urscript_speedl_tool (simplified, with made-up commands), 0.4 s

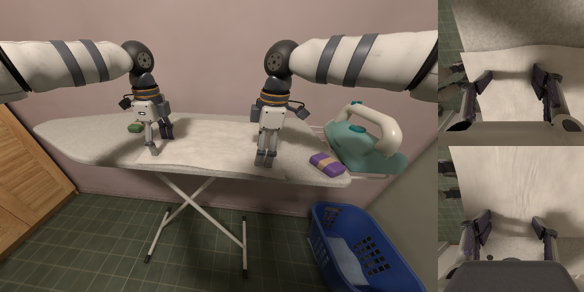R 125 259 338, 0 100 1, 14 -1 99, 79. L -181 259 381, 0 100 1, 15 -2 99, 79. Camera 1154, 0 57 82, 100 0 0

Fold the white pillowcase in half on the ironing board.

right: speedl(in_tool([0.001, -0.014, -0.001, -0.02, 0.00, 0.00]), a=5)
right: rq_move(65)
left: speedl(in_tool([0.000, -0.014, 0.000, 0.00, 0.00, 0.00]), a=5)
left: rq_move(87)
